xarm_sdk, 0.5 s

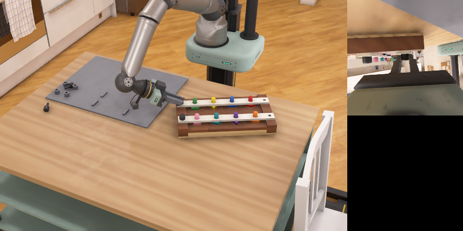R 548 69 69, -51 72 -48, -81 -58 0, 20. Camera 1871 694 1098, -72 -35 -60, -43 90 -1
arm.set_servo_cartesian([547.8, 68.9, 69.2, -179.6, 61.5, -54.1])
arm.set_gripper_position(152)

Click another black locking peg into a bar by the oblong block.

arm.set_servo_cartesian([547.8, 68.9, 68.2, -179.7, 61.3, -54.2])
arm.set_gripper_position(267)
